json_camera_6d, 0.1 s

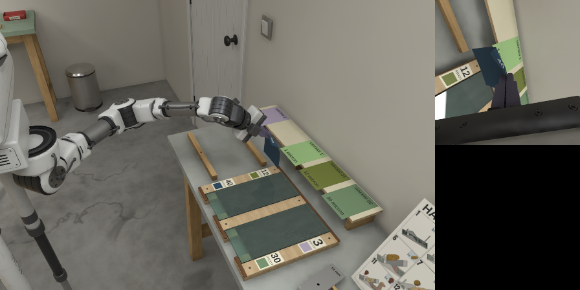R 170 -36 1208, 71 33 63, 60 -75 -28, 0. Base. Camera 1732, 1 -79 -62
{"arm": {"position": [0.170, -0.036, 1.208], "rotation": [-0.380, -0.572, 0.727, 0.596, -0.753, -0.281], "gripper": 0.000}, "base": [0.000, 0.000, 0.000]}

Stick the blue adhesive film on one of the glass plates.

{"arm": {"position": [0.150, 0.007, 1.175], "rotation": [-0.380, -0.574, 0.725, 0.635, -0.732, -0.247], "gripper": 0.000}, "base": [0.000, 0.000, 0.000]}
